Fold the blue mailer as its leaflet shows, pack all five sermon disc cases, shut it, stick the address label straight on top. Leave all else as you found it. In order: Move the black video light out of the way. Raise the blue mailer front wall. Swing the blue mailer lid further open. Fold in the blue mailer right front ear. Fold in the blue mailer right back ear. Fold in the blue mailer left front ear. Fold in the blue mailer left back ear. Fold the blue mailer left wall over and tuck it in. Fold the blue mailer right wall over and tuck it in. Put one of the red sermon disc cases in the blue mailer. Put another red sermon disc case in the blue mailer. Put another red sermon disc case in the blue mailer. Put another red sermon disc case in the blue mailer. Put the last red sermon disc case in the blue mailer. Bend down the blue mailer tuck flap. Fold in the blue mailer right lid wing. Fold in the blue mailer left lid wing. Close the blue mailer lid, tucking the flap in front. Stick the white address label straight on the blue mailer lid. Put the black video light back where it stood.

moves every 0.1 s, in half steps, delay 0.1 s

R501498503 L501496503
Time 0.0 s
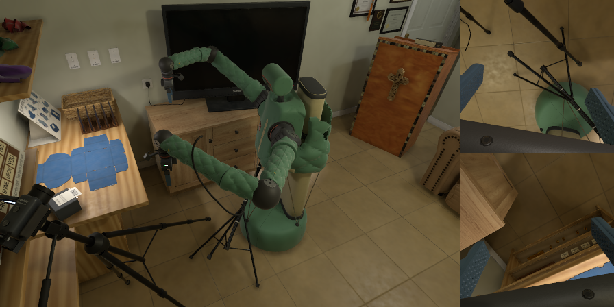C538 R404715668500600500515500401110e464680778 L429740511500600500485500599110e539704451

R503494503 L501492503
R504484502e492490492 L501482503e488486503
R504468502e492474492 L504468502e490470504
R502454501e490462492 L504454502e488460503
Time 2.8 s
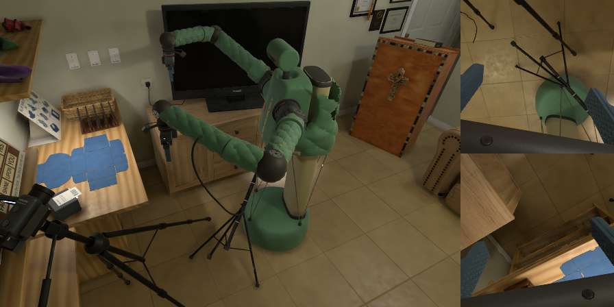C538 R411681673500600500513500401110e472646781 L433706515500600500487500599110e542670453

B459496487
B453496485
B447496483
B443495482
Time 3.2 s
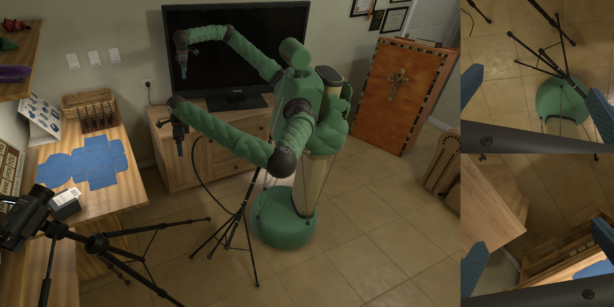C538 R430681684500600500509500400110e494646789 L446706525500600500491500600110e552670459

B438494481
B434494479
B431495478
B428495477
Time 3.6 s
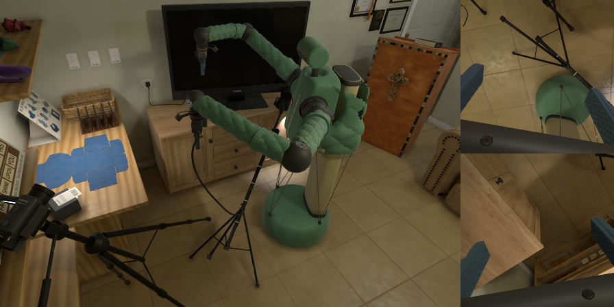C538 R459681699500600500503500400110e527646799 L465705540500600500497500600110e566670467

B427494477
B426494476
B423494476
B425494477
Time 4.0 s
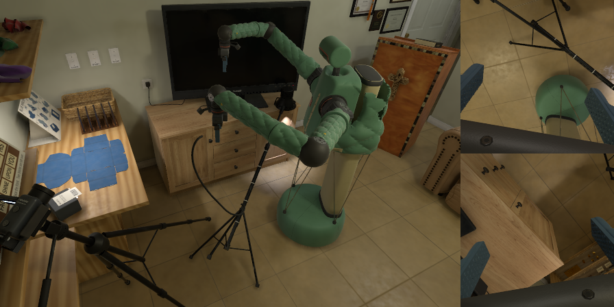C538 R493681714500600500497500400110e568646809 L489706555500600500503500600110e585670475

B425494476
B426494476
B429494478
B431494478
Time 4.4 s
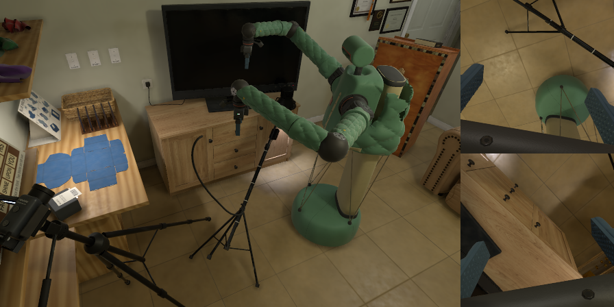C538 R529681727500600500490500401110e610646817 L514705568500600500510500599110e604670482

B435495479
B438495480
B443495482
B446495483
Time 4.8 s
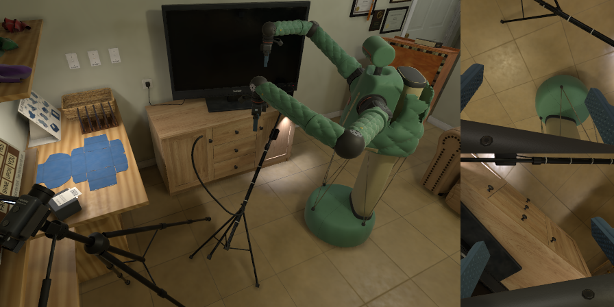C538 R561681736500600500484500401110e647646821 L536705579500600500516500599110e621670488

B452496485
B459497487
B465497489
B471497491
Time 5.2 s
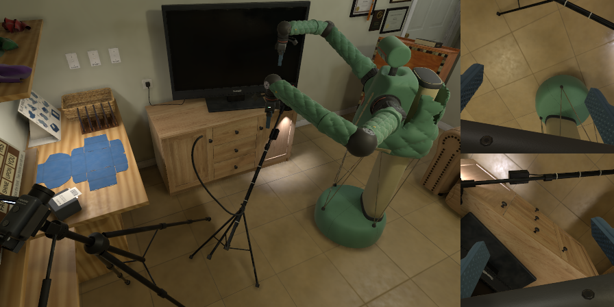C538 R584681741500600500480500402110e676646823 L553705585500600500520500598110e634670491

B478498493
B484499495
B491499497
hold
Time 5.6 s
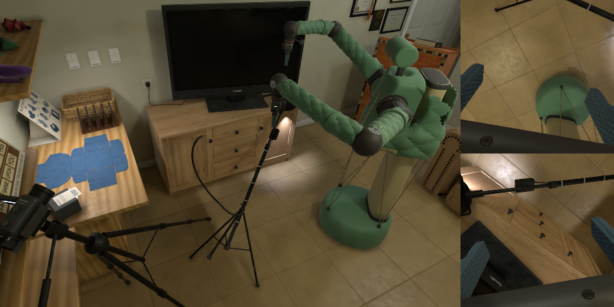C538 R594681743500600500478500402110e689646823 L560705588500600500522500598110e640670492

hold
hold
hold
hold
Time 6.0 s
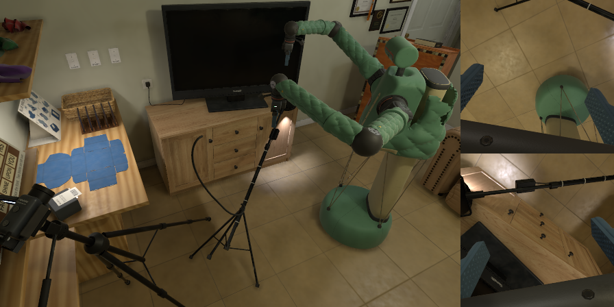C538 R594681743501600500478500403110e690646823 L560706588500600500522500598110e641670493

R532472492483526495500 L518522549500510511500
R555448482465552490500 L528552599500518522497
R564434481455562488500e550510530 L532566624498524525500e452500541
R564434481453564487500e557510530 L532566624497524527496e450496546
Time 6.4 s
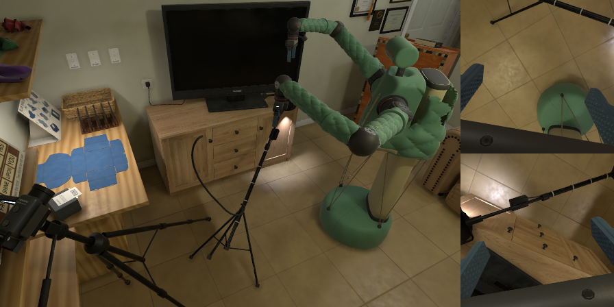C538 R601674741503599484455487411110e695647826 L563713601491600500530503595110e638671495

R563432479455564488500e559514531 L532564620500524526500e446498551
R562430476456564486500e562520533 L533566618500524526500e441504558
R560428475454566485500e568522533 L534566621500524526500e434504570
R558430477453564487500e574524531 L533568622500524526497e430506579
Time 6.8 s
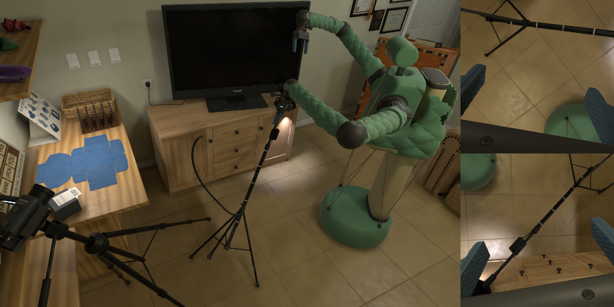C538 R613661736497589454420470448110e709649833 L569727626472596502545511589106e629670504

R556430480455564488500e576524530 L531564622502524527500e429508585
R555430482455564488500e578524526 L534564621500524526500e426514593
R555428482453564487500e579524524 L534564621500524526500e426518603
R555428482453564487500e578524520 L534566621500524526500e427522612
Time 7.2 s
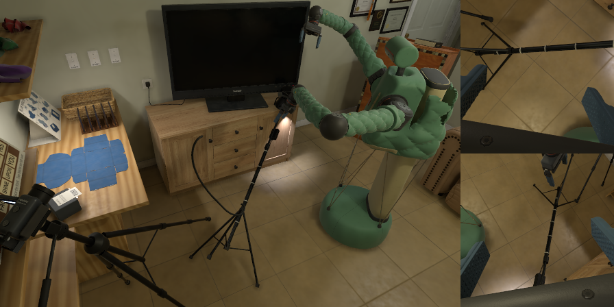C538 R624647732477571434405470500110e727653840 L576741651456589507556521580103e615670520

R555428484455562488500e574520514 L533562618500524526500e431528617
R555428484455564488500 L534564621500524526496e434534626
R552430485455562488500 L533562618502524527500e441540625
R550434484459558489500 L534562616502524527495e448544630
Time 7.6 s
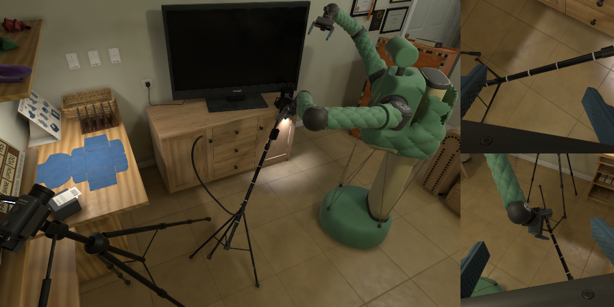C538 R635633730451552430415487550110e745658843 L583754676442580515564533569103e601675544

R535456489473538493500 L534562616500524526500e454548639
R516480494488516497500 L534562621500524526500e461554640
L533564622499524528500e468552643
L532564620500524526497e480554646
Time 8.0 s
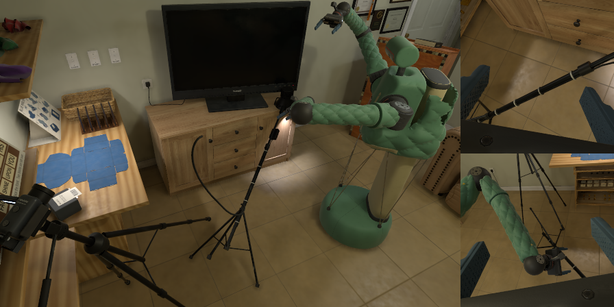C538 R641626729437544435428500569110e754658843 L590768701432568526568545558098e591683572

L535560619500524526500e489554641
R505496493 L538560620499524528500e496560639
L538562620499524528500e504562640
Re494500500 L535560619500524526497e513554634
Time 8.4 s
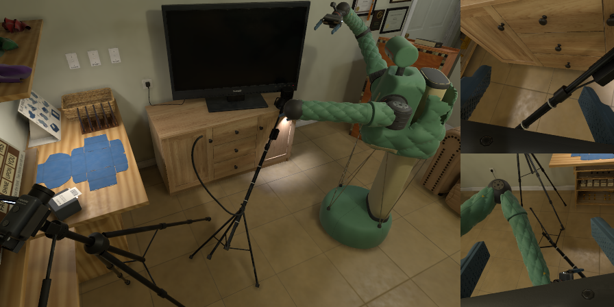C538 R641626729438544435428500569110e754658843 L597781727426555538567559546095e588694601

L535560619500524526500e521556630
L537562620500524526500e528556629
L535560617500524526500e536556626
L538562620499524528497e543560624
